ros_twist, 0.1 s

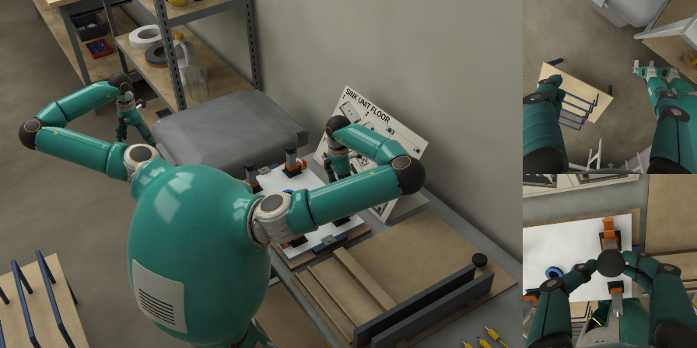R 370 -232 1016, 0 0 -100, -53 -85 0, 32, tips 0 -25 145, 12 24 146, -12 25 146. L 221 454 1075, 0 0 -100, 0 -100 0, 126, tips 0 75 145, 12 -74 147, -12 -74 147. Base. Camera -770 -807 2158, 61 46 -64, 54 -84 -9

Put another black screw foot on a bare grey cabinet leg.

right_twist: {linear: {x: 0.000, y: 0.000, z: 0.000}, angular: {x: 0.00, y: 0.00, z: -1.97}}
right_gripper: {position: 0.018}
right_thumb: {thumb_x: 0.000, thumb_y: 0.000, thumb_z: 0.000}
right_index: {index_x: 0.000, index_y: 0.000, index_z: 0.000}
right_middle: {middle_x: 0.000, middle_y: 0.000, middle_z: 0.000}
left_twist: {linear: {x: 0.000, y: 0.000, z: 0.000}, angular: {x: 0.00, y: 0.00, z: 0.00}}
left_gripper: {position: 0.126}
left_thumb: {thumb_x: 0.000, thumb_y: 0.000, thumb_z: 0.000}
left_index: {index_x: 0.000, index_y: 0.000, index_z: 0.000}
left_middle: {middle_x: 0.000, middle_y: 0.000, middle_z: 0.000}
cmd_vel: {linear: {x: 0.000, y: 0.000}, angular: {z: 0.00}}
